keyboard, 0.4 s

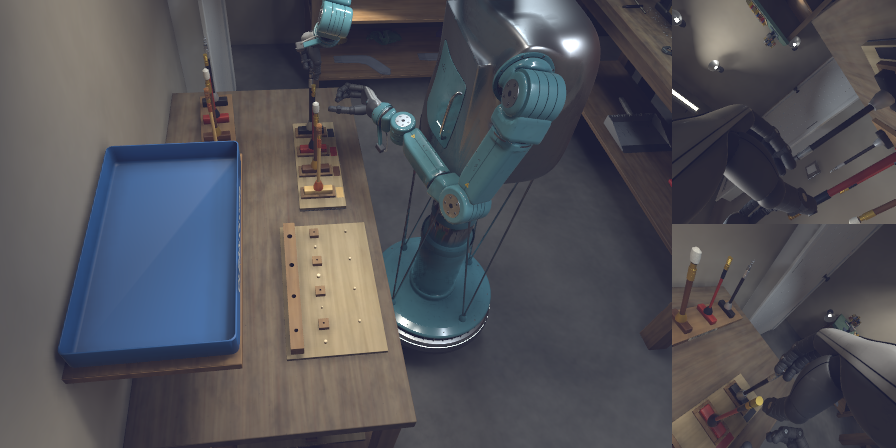R -31 808 1185, 0 100 0, -37 0 93, 35, tips 15 22 124, 24 72 125, 6 72 125. L 35 901 1201, -99 0 16, -16 11 -98, 27, tips 15 3 124, 20 -38 112, 5 -40 110. Base. Camera 1104, 3 77 63, 100 -4 0

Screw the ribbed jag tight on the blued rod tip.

R> x1 B 0 -30 0.0
